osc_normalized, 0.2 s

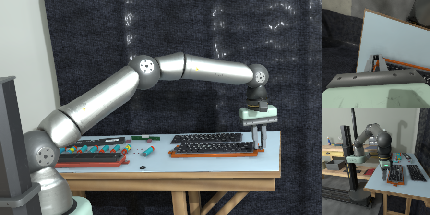R 481 -540 48, 0 0 -100, -34 94 0, 14. Camera -1032 -644 548, 94 26 -23, 24 -96 -10

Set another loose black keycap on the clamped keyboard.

[0.059, 0.117, 0.038, -0.001, -0.002, 0.472, 0.80]
